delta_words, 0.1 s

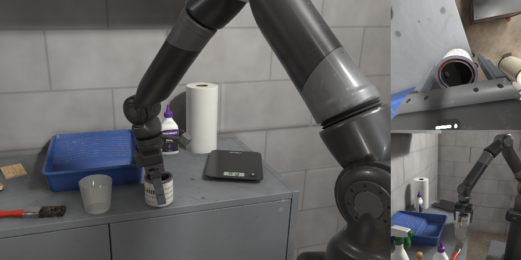R -89 440 869, 17 99 3, 13 1 -99, 99. Camera 472, 0 30 95, 100 0 0

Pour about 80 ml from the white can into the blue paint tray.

R near 1 tipaway 0 close 32
